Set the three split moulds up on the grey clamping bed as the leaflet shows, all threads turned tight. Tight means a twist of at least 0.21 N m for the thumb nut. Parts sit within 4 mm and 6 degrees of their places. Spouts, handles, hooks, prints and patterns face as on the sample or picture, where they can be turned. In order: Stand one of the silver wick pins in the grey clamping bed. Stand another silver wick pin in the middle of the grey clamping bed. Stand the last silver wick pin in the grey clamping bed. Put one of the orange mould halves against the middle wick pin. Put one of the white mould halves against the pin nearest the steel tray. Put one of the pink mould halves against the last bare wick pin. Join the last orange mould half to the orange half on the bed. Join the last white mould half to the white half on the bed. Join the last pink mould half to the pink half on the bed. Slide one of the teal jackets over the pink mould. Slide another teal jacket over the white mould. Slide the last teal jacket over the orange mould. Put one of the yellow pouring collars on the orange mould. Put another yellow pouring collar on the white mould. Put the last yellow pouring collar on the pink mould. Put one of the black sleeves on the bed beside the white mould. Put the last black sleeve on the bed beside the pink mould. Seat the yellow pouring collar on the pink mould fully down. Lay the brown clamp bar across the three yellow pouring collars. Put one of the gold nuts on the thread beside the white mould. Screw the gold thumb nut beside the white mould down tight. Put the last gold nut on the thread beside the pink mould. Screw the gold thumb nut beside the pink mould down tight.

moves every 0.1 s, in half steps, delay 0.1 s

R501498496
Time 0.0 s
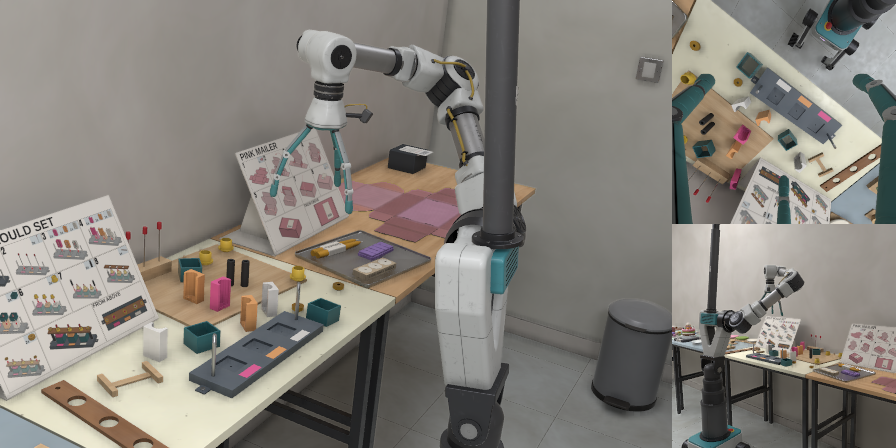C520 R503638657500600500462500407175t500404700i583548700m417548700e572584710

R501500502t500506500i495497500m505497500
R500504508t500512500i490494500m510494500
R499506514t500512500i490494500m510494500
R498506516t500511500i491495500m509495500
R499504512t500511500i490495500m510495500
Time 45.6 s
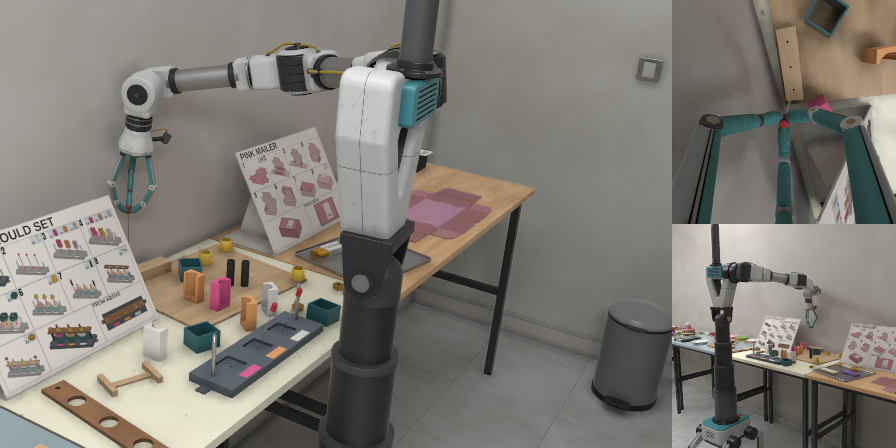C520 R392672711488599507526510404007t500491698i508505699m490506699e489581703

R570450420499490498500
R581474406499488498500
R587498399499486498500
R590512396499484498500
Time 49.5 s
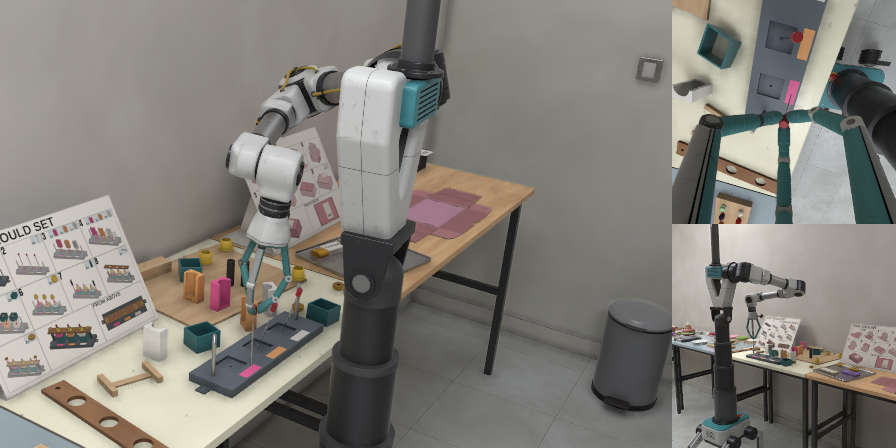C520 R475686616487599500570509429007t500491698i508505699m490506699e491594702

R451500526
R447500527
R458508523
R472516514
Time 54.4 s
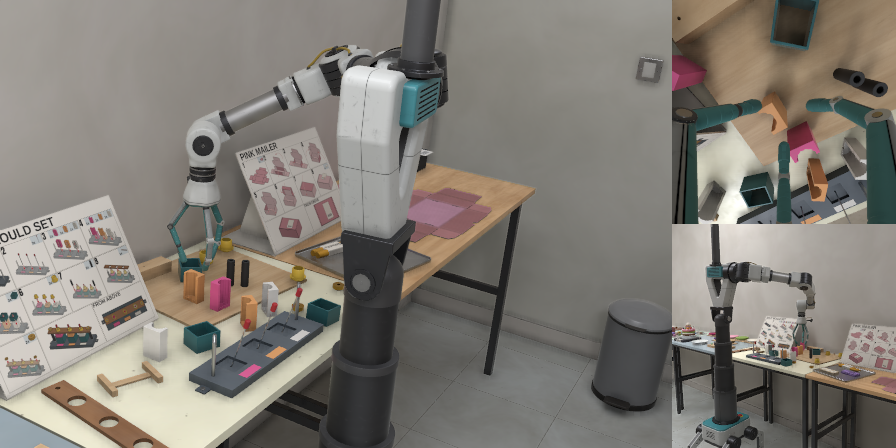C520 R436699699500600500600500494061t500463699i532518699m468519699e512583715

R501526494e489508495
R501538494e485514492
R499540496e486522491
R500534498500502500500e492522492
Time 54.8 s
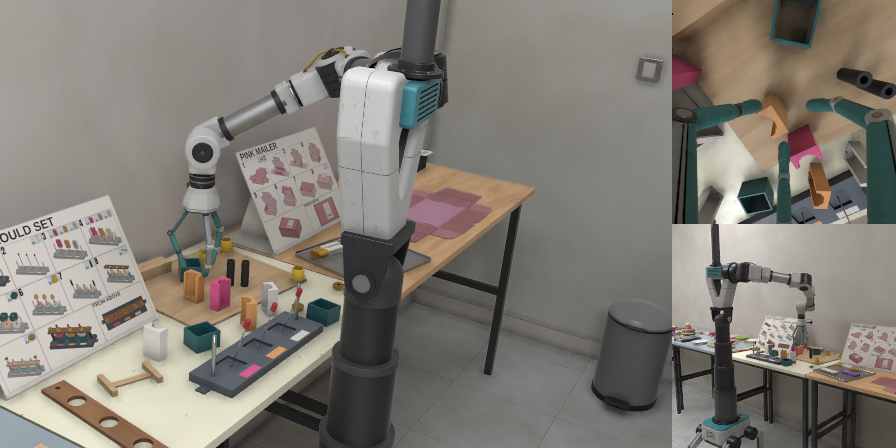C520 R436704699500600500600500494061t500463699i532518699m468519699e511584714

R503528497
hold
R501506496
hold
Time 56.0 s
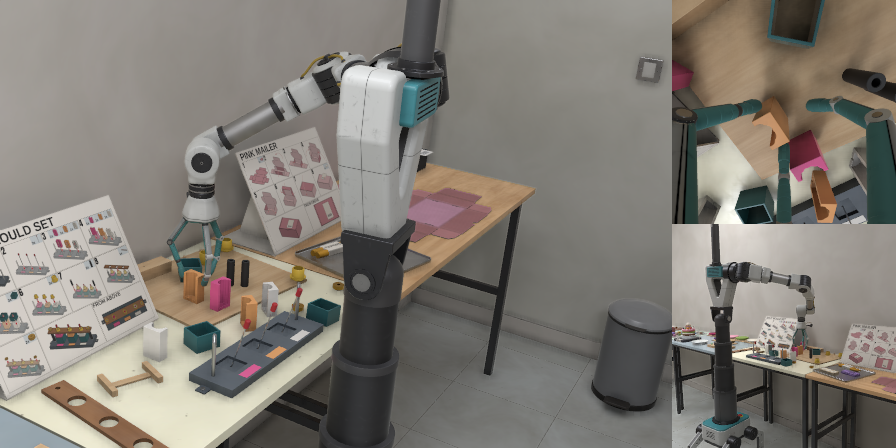C520 R436709699500600500600500493061t500463699i532518699m468519699e509587713

hold
R501498496t500502500i498499500m502499500
Rt500508500i493496500m506496500
R501500496t500511500i490494500m510494500
Rt500511500i491495500m509494500
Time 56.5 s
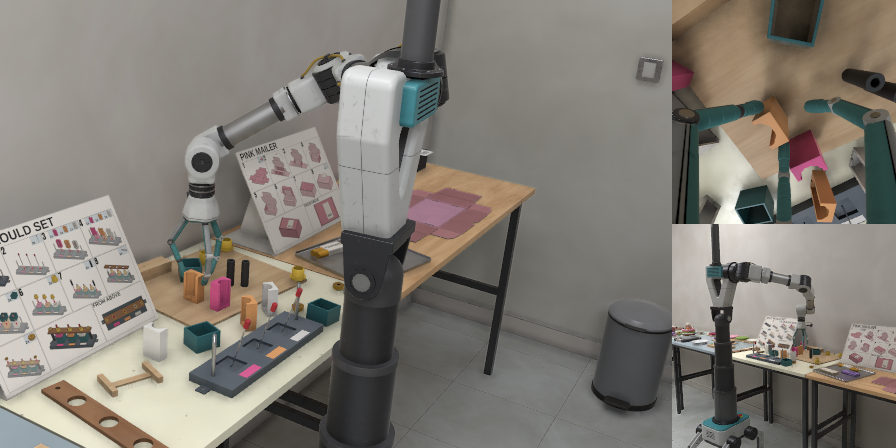C520 R436709699500600500600500493052t500468699i528516699m471516699e509587713

Rt500501499i498499499m502498499
Rt500504498i496498498m507494498
Rt500506498i494497498m510492497
R500494498m509493497
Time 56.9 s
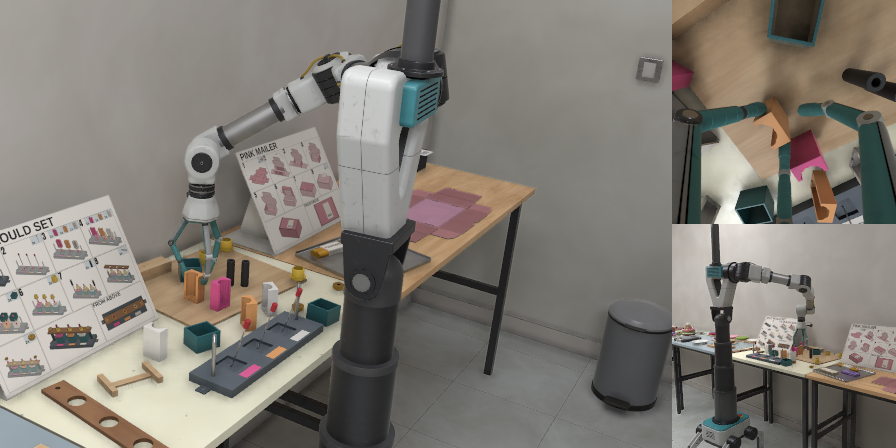C520 R436709699500600500600500493044t500470699i521512698m474516699e509587713

R501478496t500511498i493496498m511491497
R503456497i495497499m510490497
R507424489500494500500t500511498m509489498
R513402478500488500500m508487497
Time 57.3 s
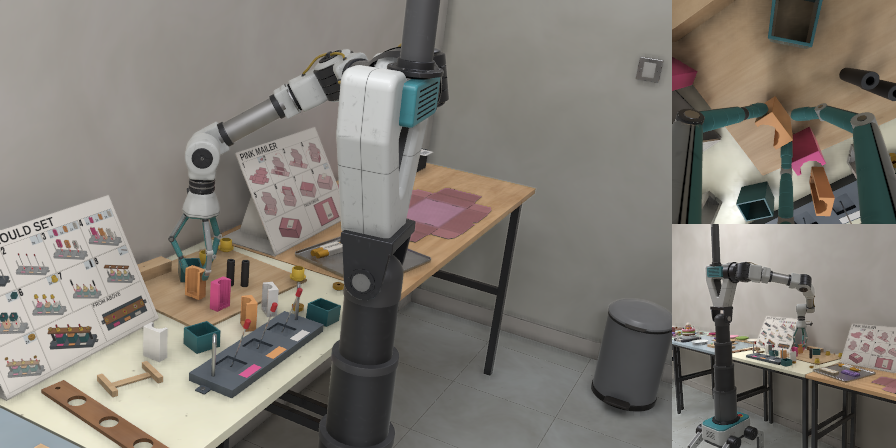C520 R436705699500600500600500493036t500472699i513508696m477517699e510586714

R524396460500476500500
R533408444500464500500
R543432428502450500500
R550454419502438500500
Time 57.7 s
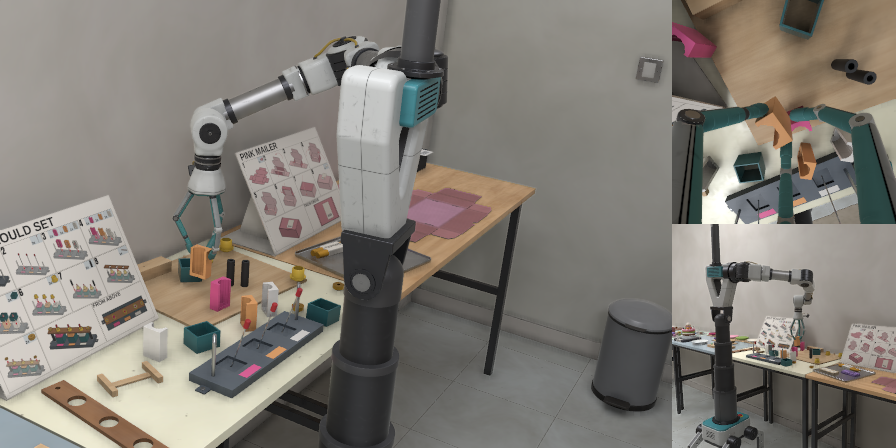C520 R440689692499600500600501508035t500472699i513507696m476517699e516578717

R552476416500430500500e519484506
R552490418500426498500t500509498m509486497
R552500420500424498500
R549506421500422498500
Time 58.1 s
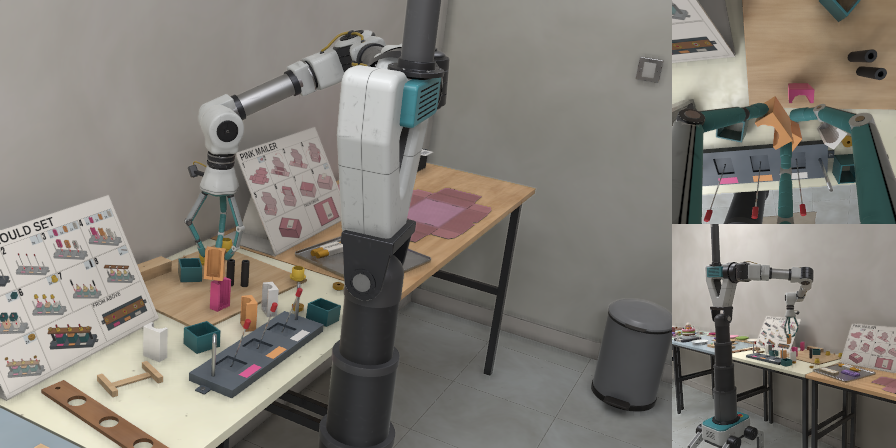C520 R449685679499600501588500548035t500472699i513507696m476517699e519575718

R549508421500424500500
R549512421500424500500
R551514422500424500500e488500497
R552518420500424500500
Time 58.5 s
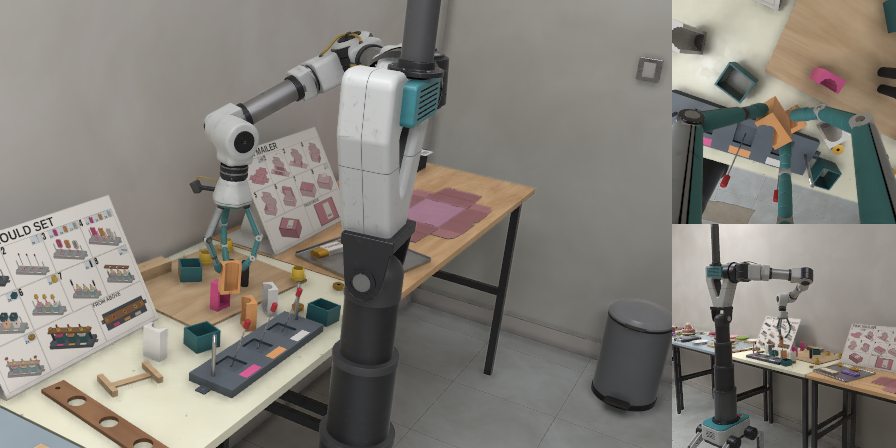C520 R457687666498600501557500582036t500472699i513507696m475517699e518575718

R552524416500426500500
R553534414502430500500
R550548419502442499500m509486496
R543558432502454500500
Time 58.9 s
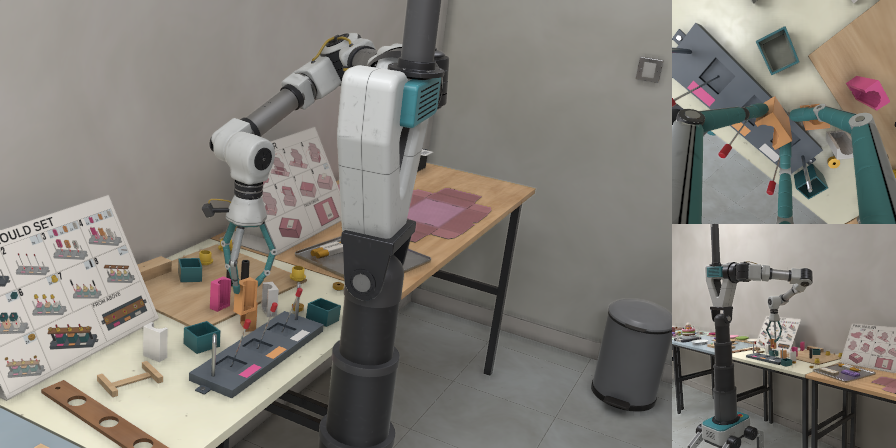C520 R466692652498600501517499599036t500472699i513507696m475517699e513577716

R530558451500470500500
R518550473500484500500
R509530490
R503514497
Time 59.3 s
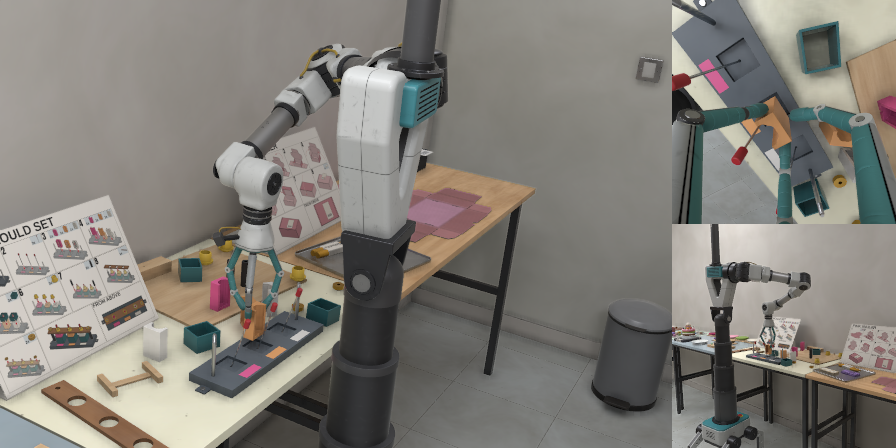C520 R471702644498600501499499600036t500472699i513507696m475516699e506583712

hold
R501498496
hold
R501498496
R497506497502500499500
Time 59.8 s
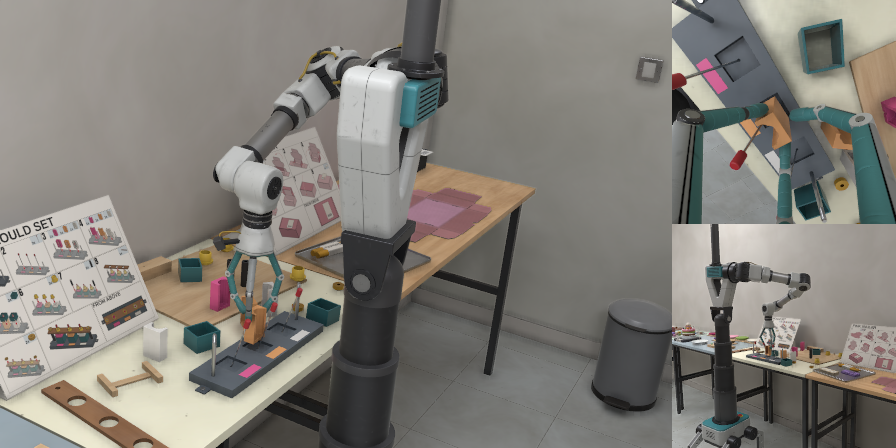C520 R471703644498600501500499600036t500472699i513507696m475516699e505585712

R494514499503500497500e485504492
R494520499e485506492
R497518497
R500516498
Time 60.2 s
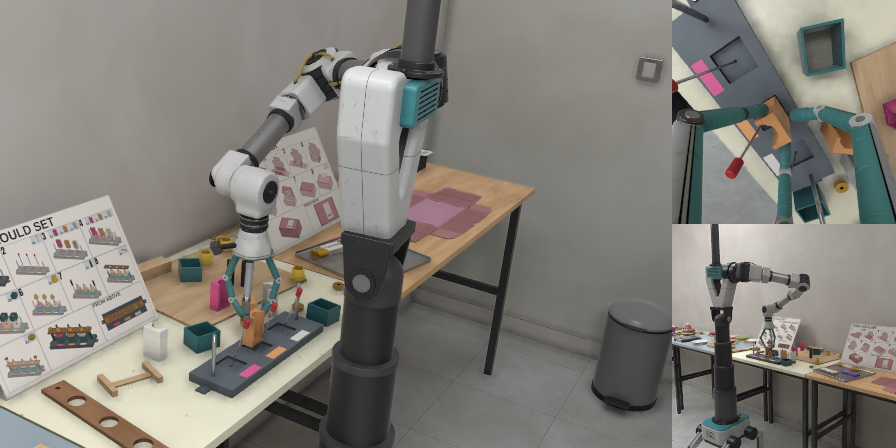C520 R470706644499600502500498600036t500472699i513507696m475516699e503585711

R502514499
R502510499
hold
hold
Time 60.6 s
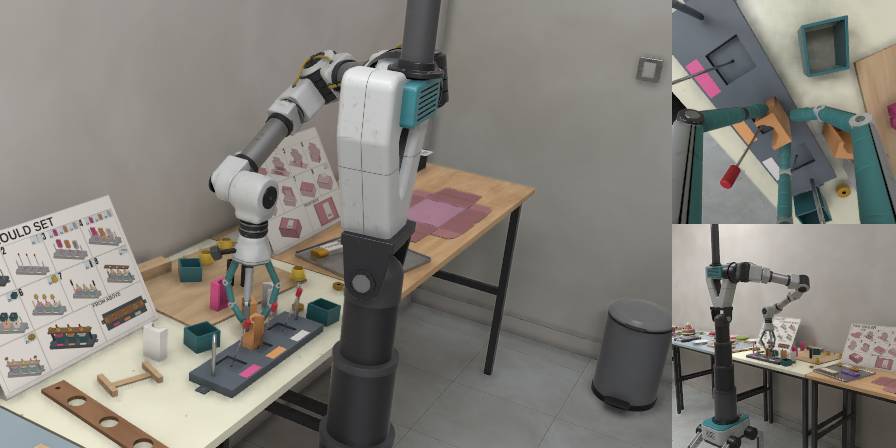C520 R470708645499600502500498600036t500472699i513507696m475516699e502587710

Rt500506499m507490498
R499498498t500502500m502496499
R496498499t500499500m499500500
R496496499t500499500i501501500m499500500
R498482500t500498500i502501500m499501500
R499466498500502500500t500498500i503502500m499501500
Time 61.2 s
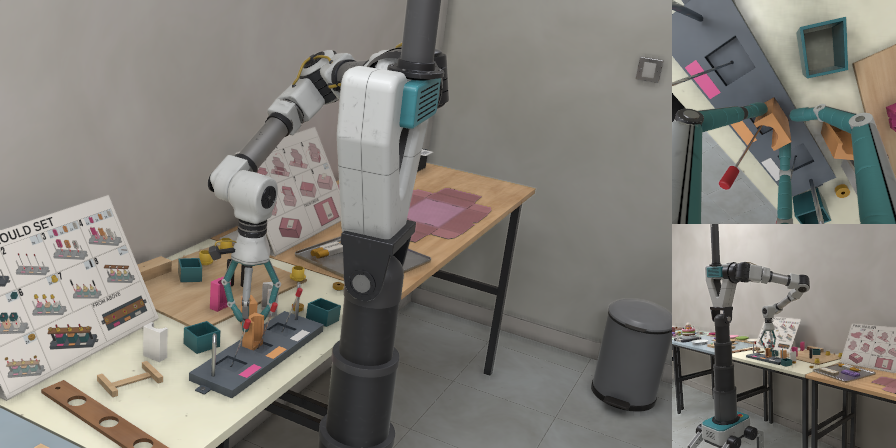C520 R470708645499600502500498600039t500470699i513508696m473518699e502587710

R489454493500504500500t500494500i508504501m495502500
R475452486500506500500t500492500i515509502m493503500
R442460474499514504500t500495500i515509502m494502500
R414472464501524506500i511506502m498500500
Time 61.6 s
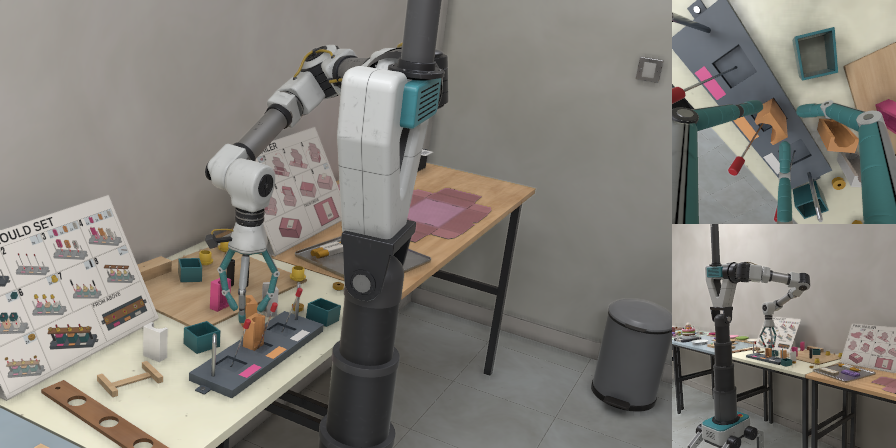C520 R467701644499600502502498600056t500463699i524514698m467520699e502584711

R393486455498534510500i505503501m501498500e439508463
R382496450497540512500
R379504447495542513500i501501500m501499500
R381508448495542513500
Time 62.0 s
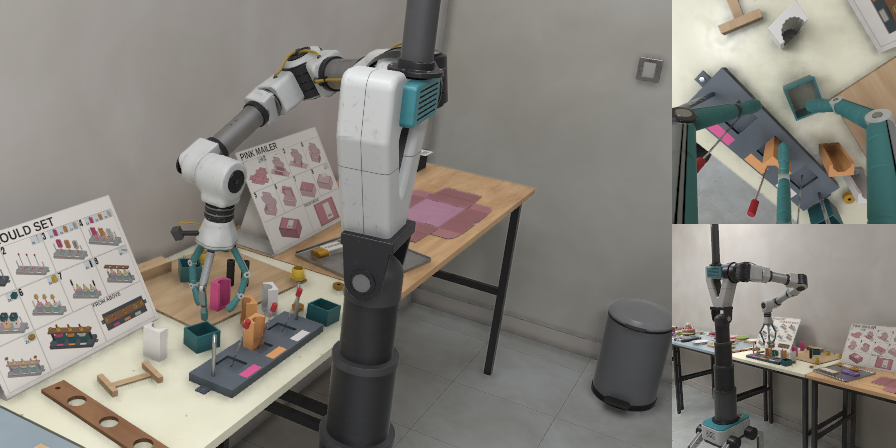C520 R448699637494600502522500598062t500463699i532519699m467519699e492584705

R384510451495540513500
R392510454495534511500
R412506463496526509500
R438504473496516507500
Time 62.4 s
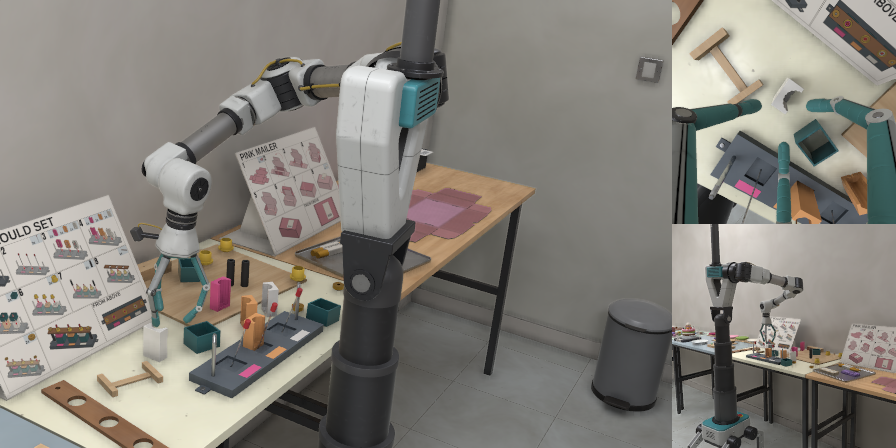C520 R428701628488599501543505590062t500463699i532519699m467519699e482590696

R467500484
hold
hold
hold
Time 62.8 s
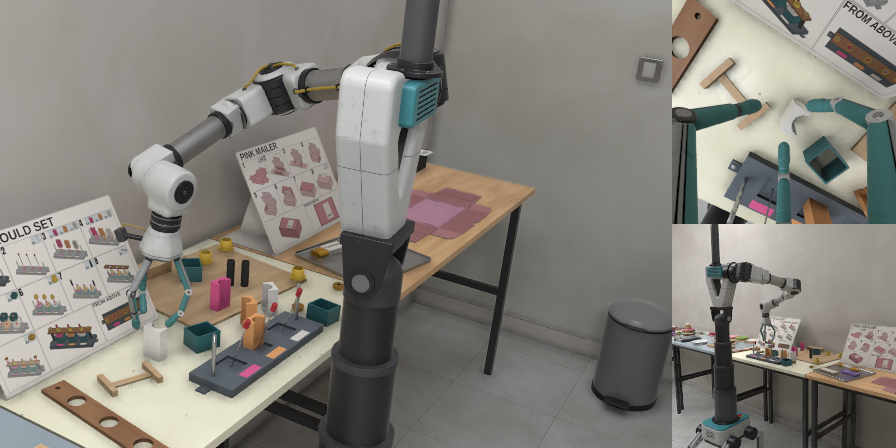C520 R422701626486599500548507588062t500463699i532519699m467519699e478592692

hold
R502512499502502500500
R502526499502504500500
R504540499
R502544499500502500500
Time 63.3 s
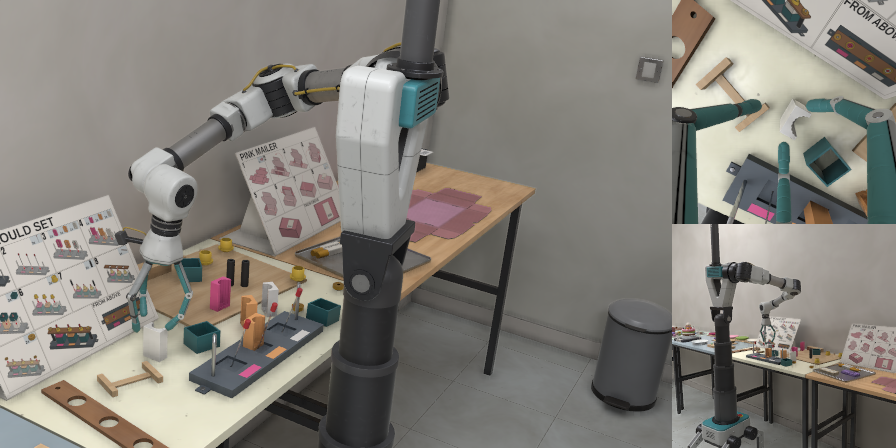C520 R422704626486599501549506587062t500463699i532519699m467519699e478593691

R502538499
R500530498
hold
R500506498
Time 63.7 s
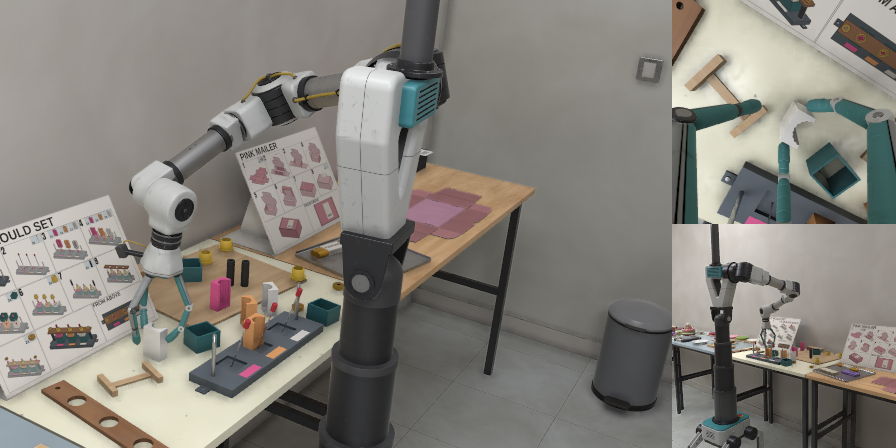C520 R422711626486599500549507587062t500463699i532519699m467519699e478597690

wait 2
Rt500505500i496497500m505497500
R500500498t500510500i491494500m510495500
Rt500511500i490494500m510494500
Rt500501500i498499500m502499500
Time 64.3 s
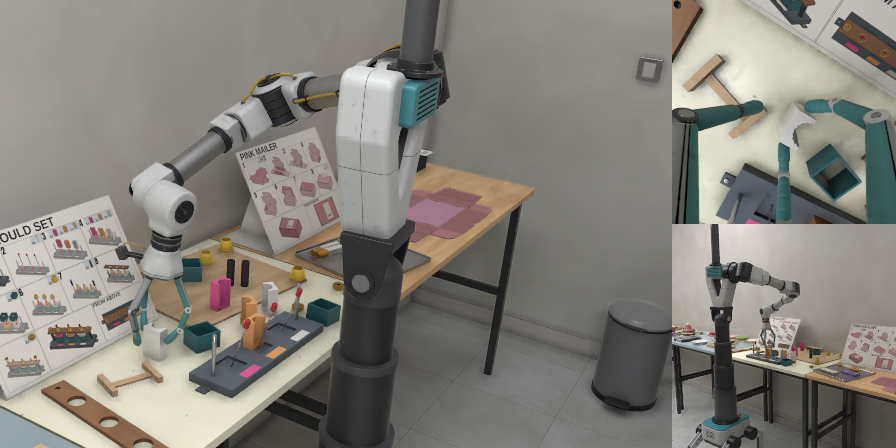C520 R422711626486599500549507587053t500467699i529516699m471517699e478597689

Rt500501499i495498498m506497498
Rt500504498i489495497m511495496
Rm512494497
R503496497
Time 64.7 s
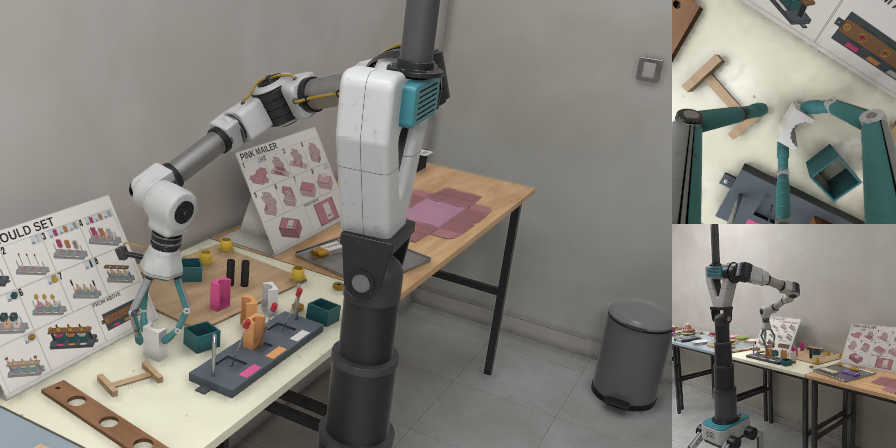C520 R422711626486599500549507587045t500473698i527513699m474513699e478598689

R503478497e499484506
R506458499500502500500
R518436510500510500500
R538426521499520498500
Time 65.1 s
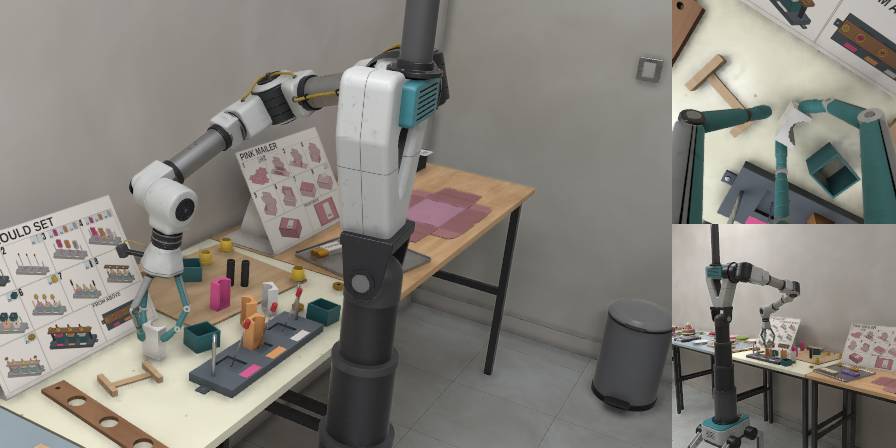C520 R422709626486599500549507587041t500476697i526511699m474511699e478595690

R562426535499536498500
R580434545499550498500
R589448551499560498500
R590460554499566498500
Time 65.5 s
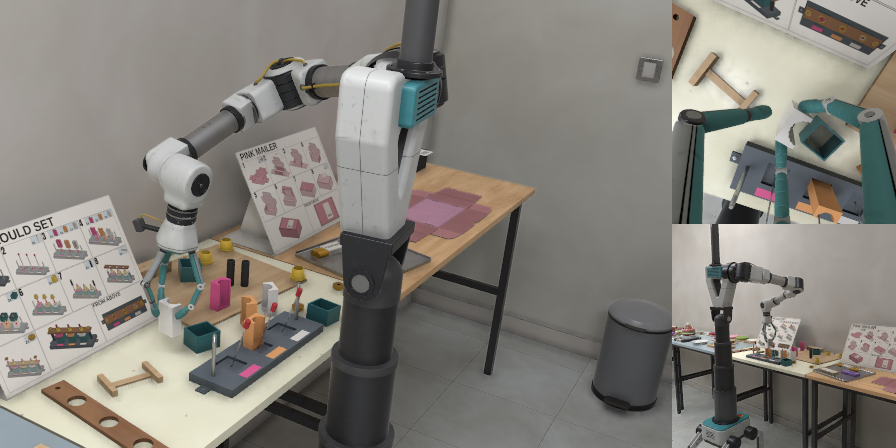C520 R431697632487599502564507576041t500476697i526511699m474511699e485589699

R588470553499570496500e575488550
R587476551499574496500e574488546
R585478549499574498500
R583480548500576500500
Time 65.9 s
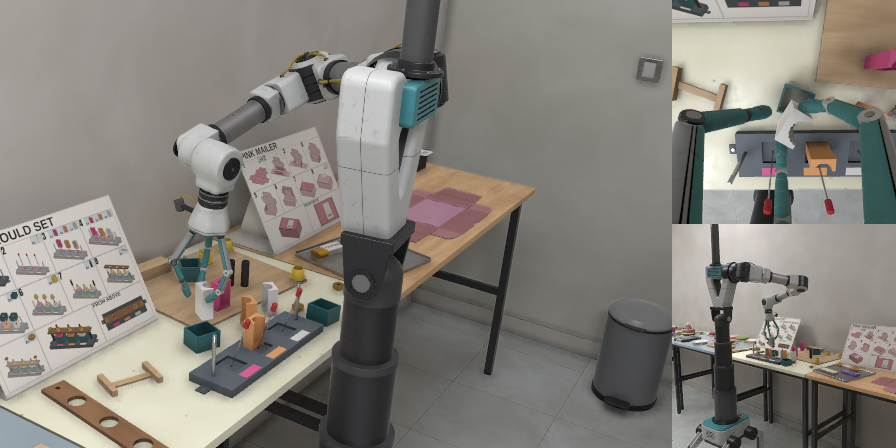C520 R446691642489599505589507545041t500476697i526511699m474511699e498587708

R585480549502574500500
R585482549502574500500
R589488549502572500500
R591496552502572500500
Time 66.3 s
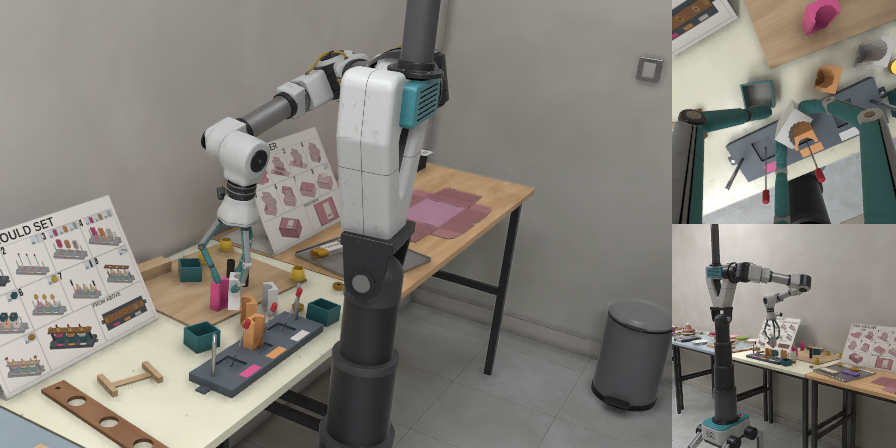C520 R461688651492599509600508502041t500476697i526511699m474511699e512586714

R589512551502566500500e599494525
R583530548504556501500e588498518
R567554540504542501500e567506511
R551570528502528500500
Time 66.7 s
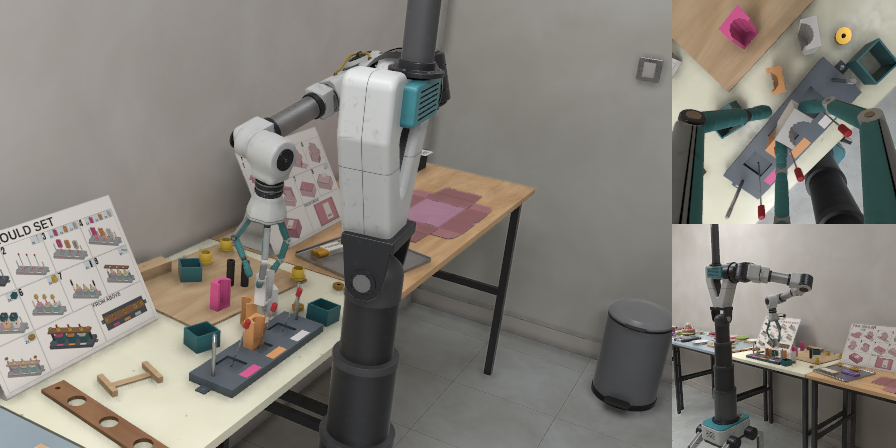C520 R476690661496599512592509463041t500476697i526511699m474511699e527585719

R529568515502516500500
R515556506
R506532499
hold
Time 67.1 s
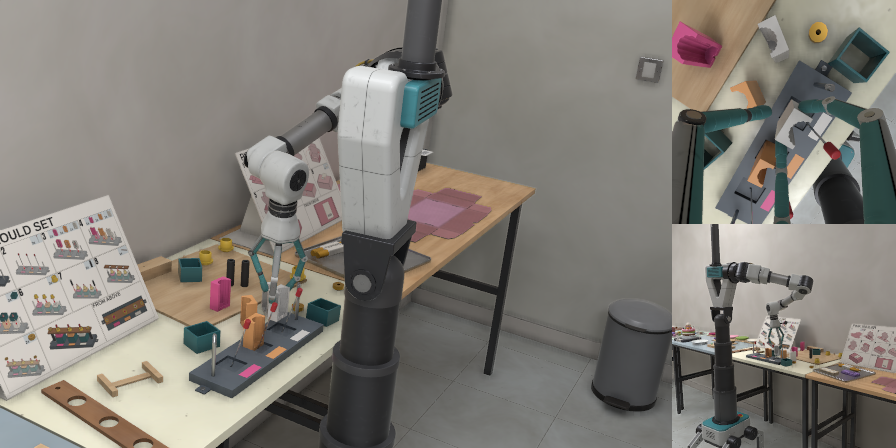C520 R483701665497599514587509451041t500476697i526511699m474511699e532589718

R501502496
hold
hold
hold
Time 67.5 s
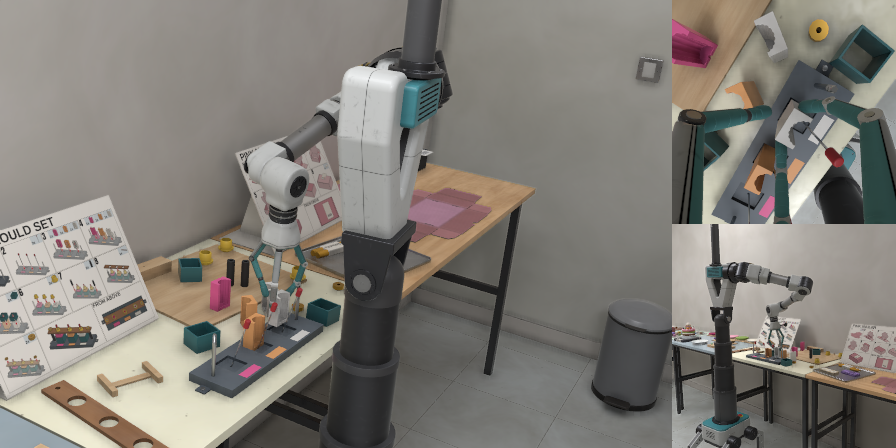C520 R483703665497599514587510451041t500476697i526511699m474511699e532590718

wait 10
R499506498500500498500
R497514497499498498500
R497520497
R500518498499498498500
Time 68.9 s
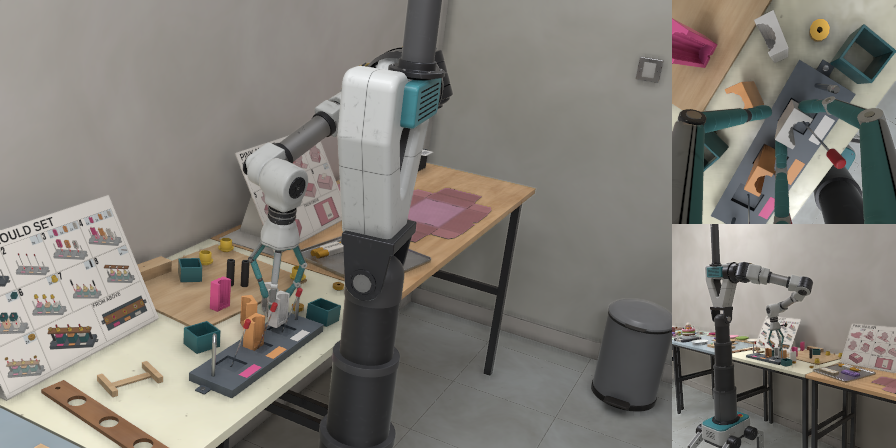C520 R483705665498599514587509451041t500476697i526511699m474511699e531591718

R503516497
R503514497
hold
hold
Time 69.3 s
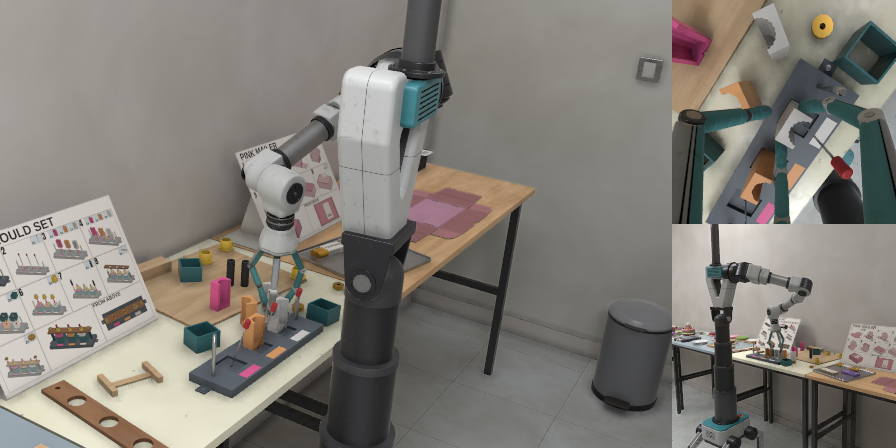C520 R483708665499599513587507452041t500476697i526511699m474511699e530593717

hold
R500498498
hold
hold
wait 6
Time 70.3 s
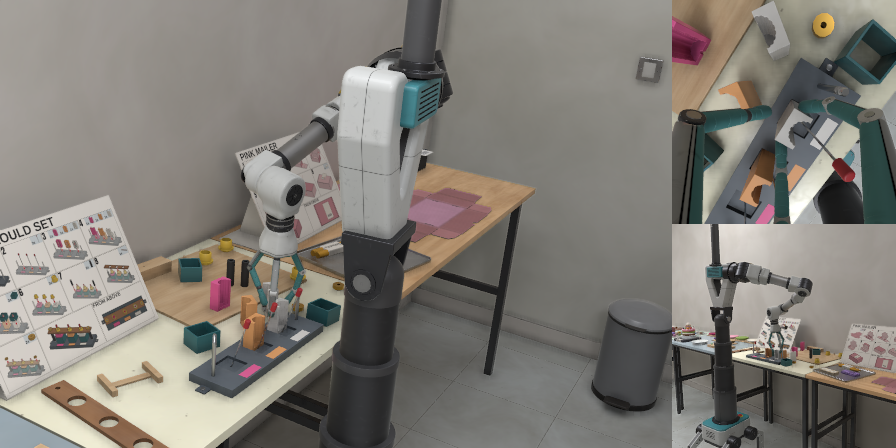C520 R483709665499599513587508452041t500476697i526511699m474511699e530593717

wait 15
R499498498i490498498m510499498
R499496498t500496501i495501499m505501499
R496496499t500491502i501505500m498505500
R498494500t500488502i505507501m495507501
R498482500i505506501m495506501
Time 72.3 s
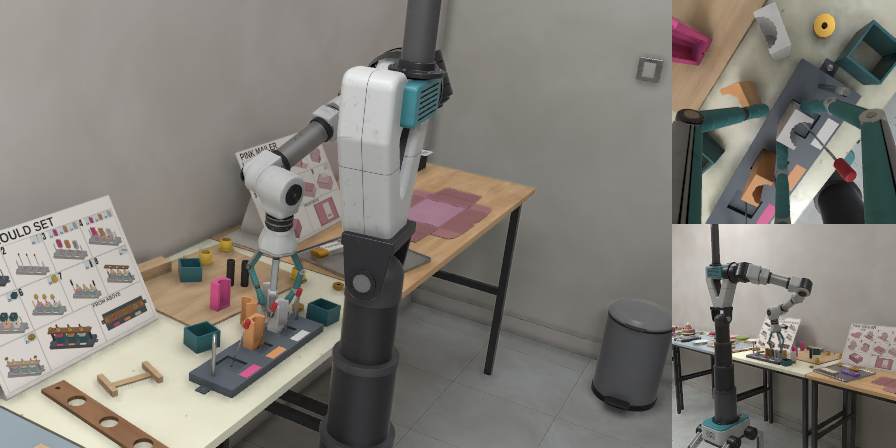C520 R482708665499599513587508452048t500470699i527514699m472514699e530593717

R500466498m496504501
R500444498i501501500m498501500e517470508
R499428498e520462511
R485418505500496500500
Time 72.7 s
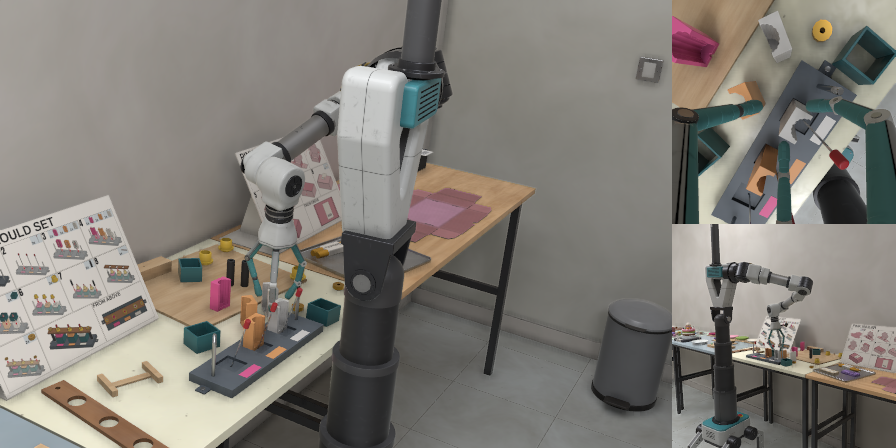C520 R482702666498599513587508452060t500464699i532519700m468518700e531591718

R465416510500492500500
R437416522500484500500m501500500
R412416533498478500500
R396418540498472500500
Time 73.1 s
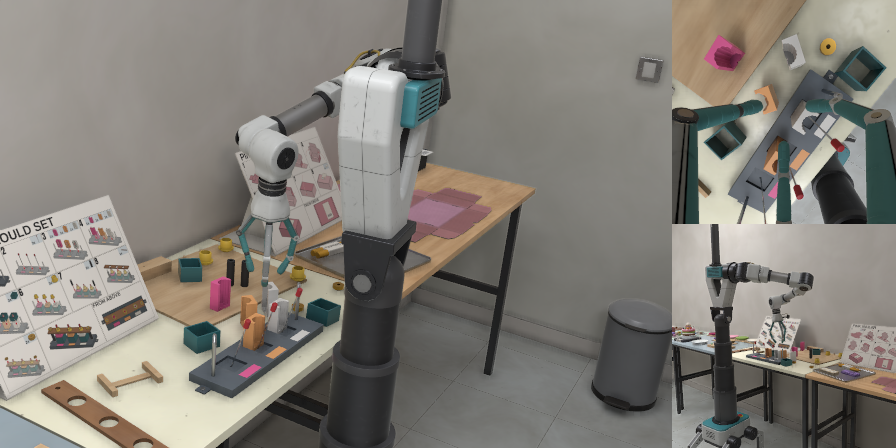C520 R475688668497599513590508457060t500464699i531519699m468518700e532584719

R390422542496468501500e477462501
R388426542498466501500
R388428542498462501500
R388428542498460501500
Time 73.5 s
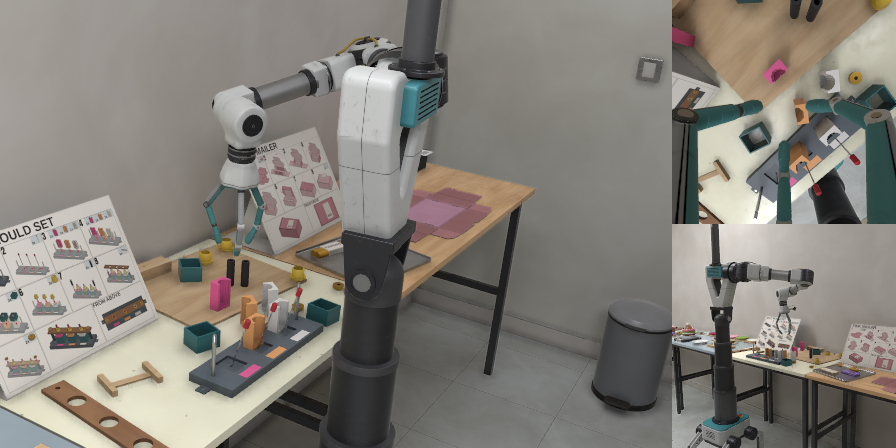C520 R456675676495599510597507475060t500464699i531519699m469518700e527578720

R387428544497458503500
R387428544497458503500
R387428544499458506500
R388430542499460504500e448478486
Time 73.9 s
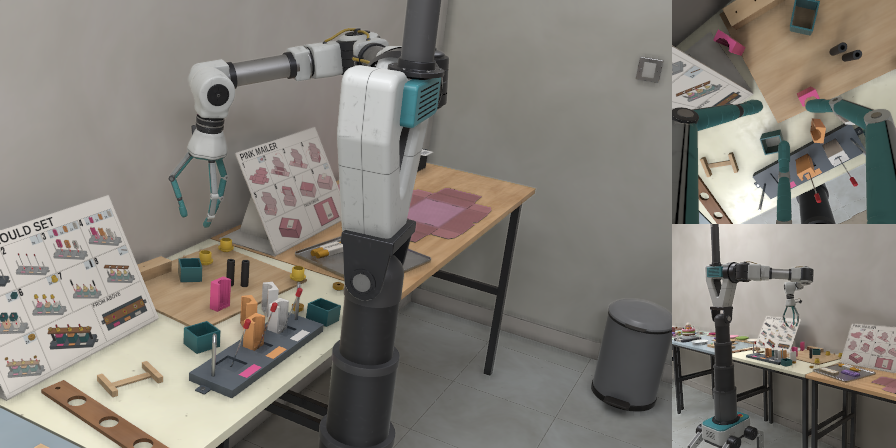C520 R436663683493600506600508499060t500464699i531519699m469518700e520574718

R388430542499460504500e442474483
R385436543501462504500
R385444543501464506500
R394470541501468506500
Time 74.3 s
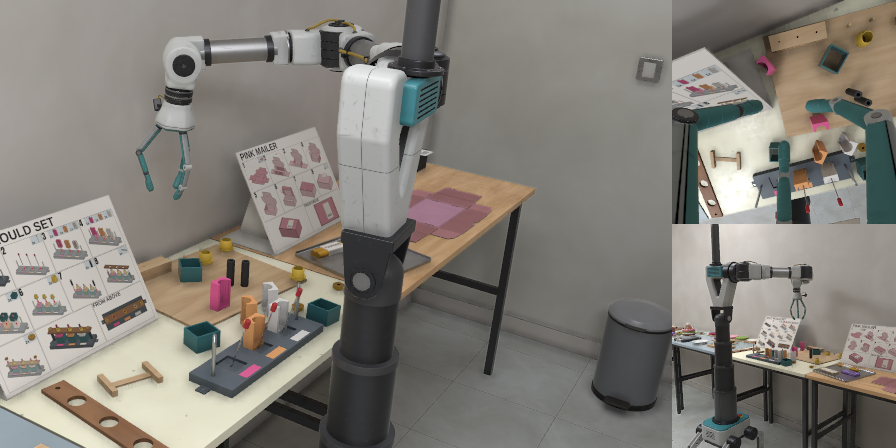C520 R416652691490599504597509522060t500464699i531519699m469518700e509570715

R407496536501474504500
R426540528501480504500
R442572519501486502500
R464606512501492502500
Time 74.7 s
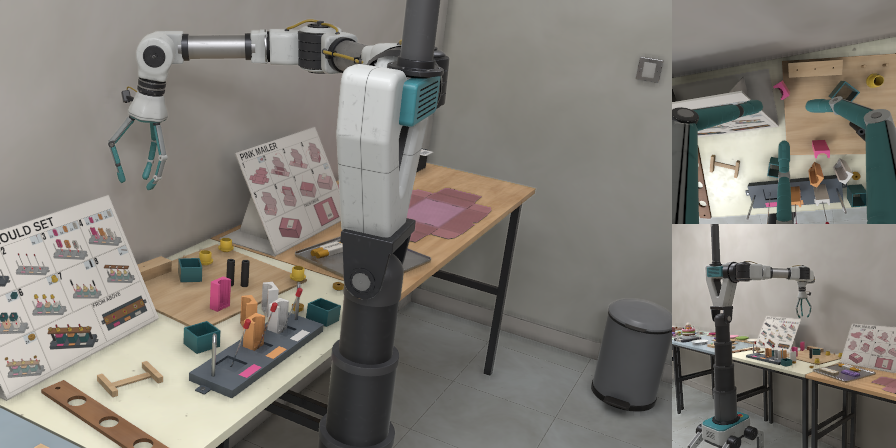C520 R399653697487599501592511537060t500464699i531519699m469518700e498571710

R480624506501496502500
R493638503
R498640500
R502634499
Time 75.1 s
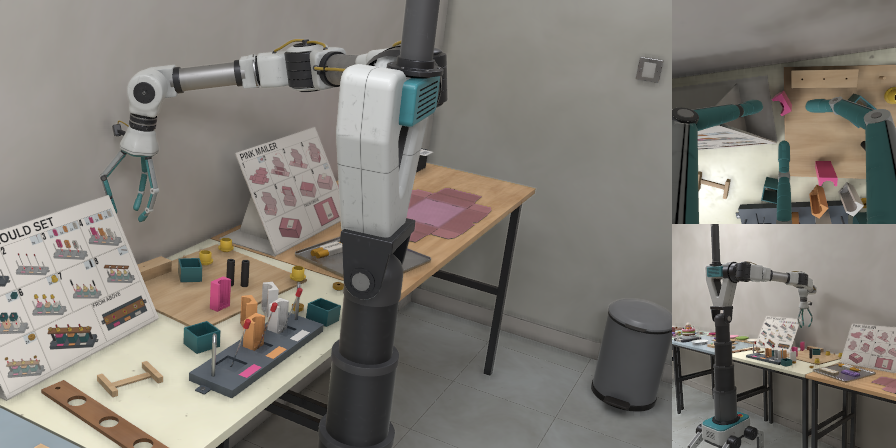C520 R395675699487599501591512539060t500464699i531519699m469518700e492581705

R503624497
R503600497
R503572497
R501538496
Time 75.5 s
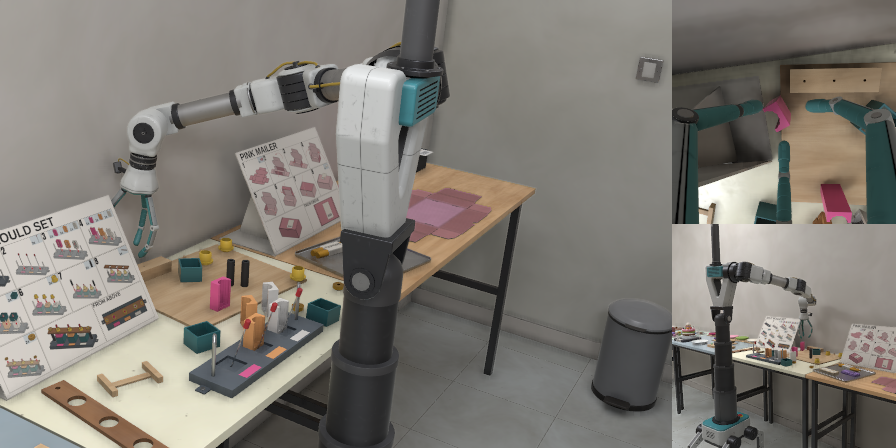C520 R395696699487599501591512539060t500464699i531519699m469518700e490592701

R501514496
hold
hold
hold
R503510497t500498500i501500500m498501500
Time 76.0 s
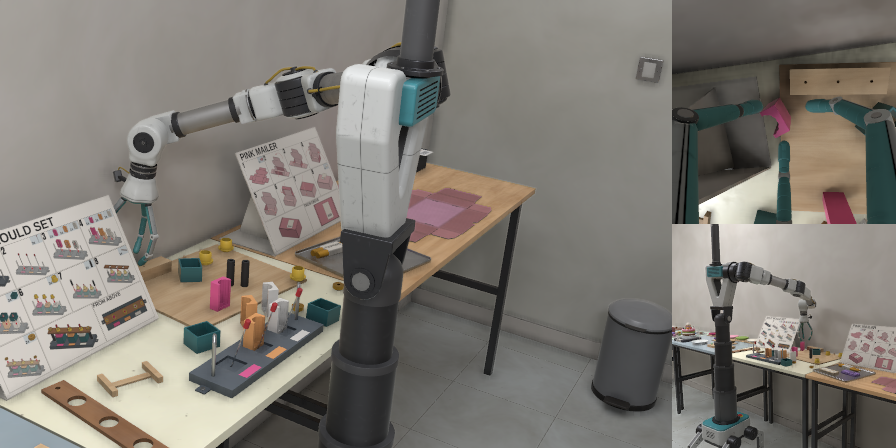C520 R395699699486599501591512539060t500464699i531519699m469518700e489595700

R505524497502500500500
R505538495
R505540497
R503536497
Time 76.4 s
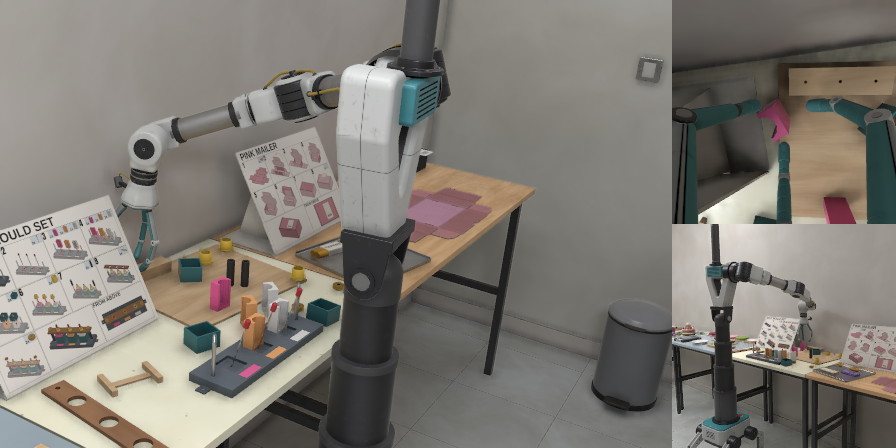C520 R396704699486599502591512539062t500462699i532519699m467519700e489597699

R503526497
R500514498
hold
hold
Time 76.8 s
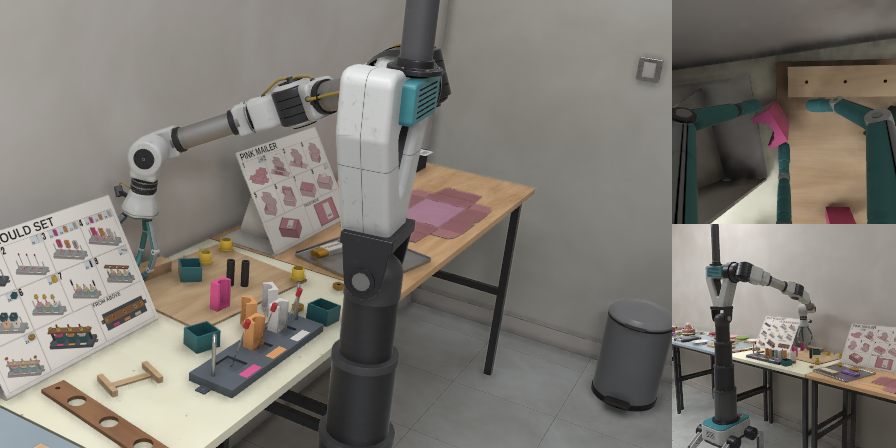C520 R396709699486599502591512539062t500462699i532519699m467519700e488600697

hold
R503498497t500502500i498499500m502498500
Rt500508500i493496500m507496500
Rt500511500i490494500m510494500
Rt500511500i491495500m510494500
Rt500501500i497498499m503498499
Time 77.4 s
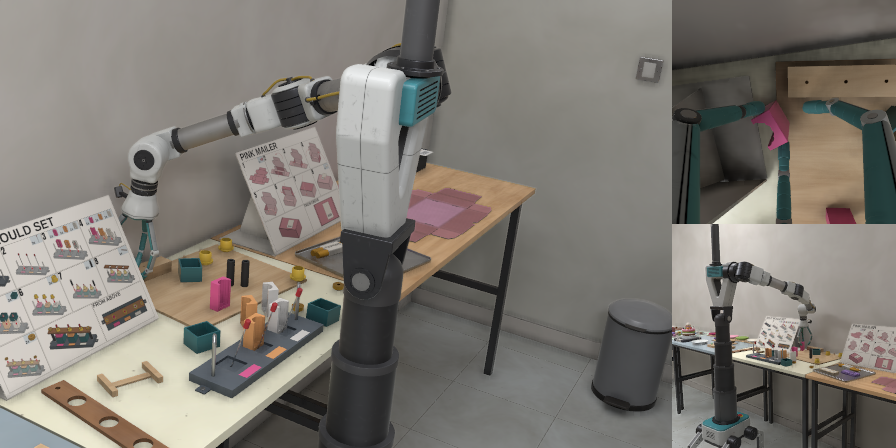C520 R396709699486599502591512539050t500469699i526515699m472516700e488600697

Rt500505498i495497498m508494497
Rt500507497i493496497m510491496
R501494496m509492497
R501476496t500511498i494496498m510489497
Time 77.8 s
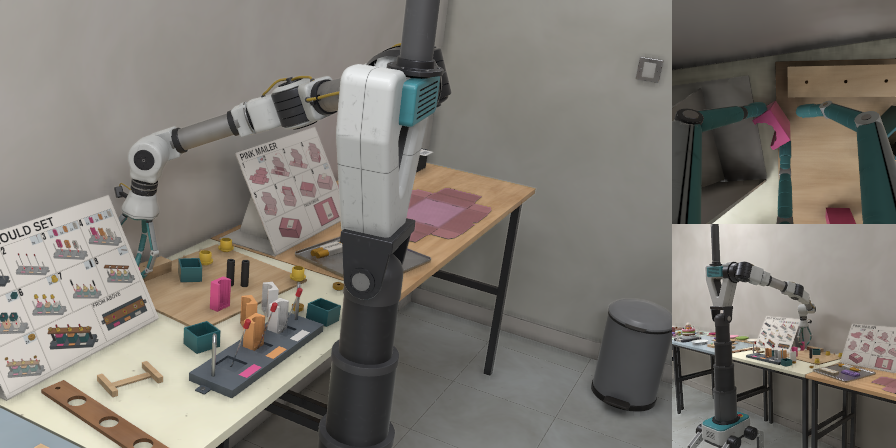C520 R396709699486599502591512539041t500470699i519511698m476517699e488600697

R501452496
R502418499m509488497
R502390499
R501370496m509486497e517434533
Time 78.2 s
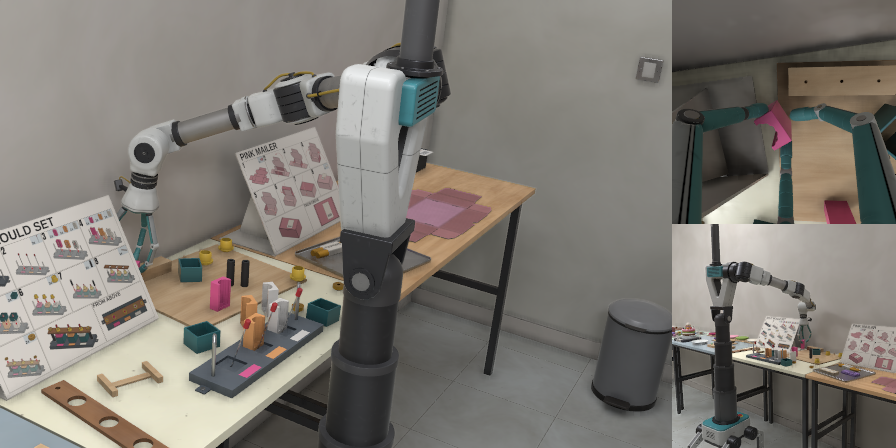C520 R396703699486599502591512539036t500472699i513507696m476517699e489597699

R501360496e516428530
R503358497
R501356496
R503356497
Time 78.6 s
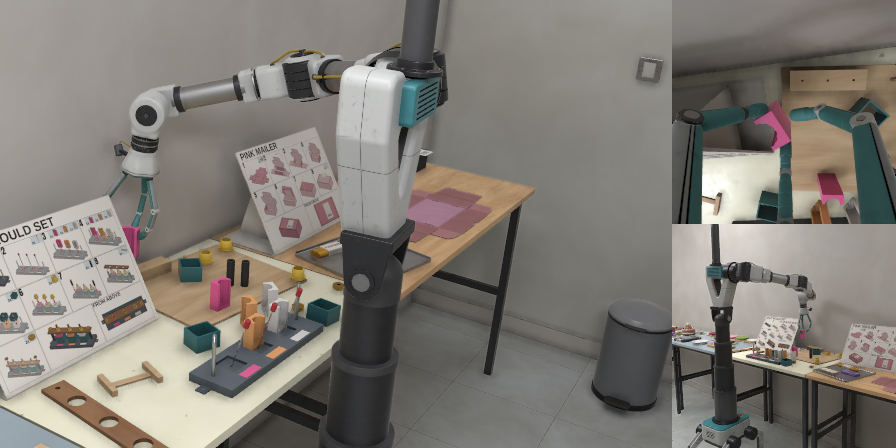C520 R396681699486599502591512539036t500472699i513507696m475517699e492584705

R501358494
R506368491500498500500
R512384484500496500500
R523414470500492498500
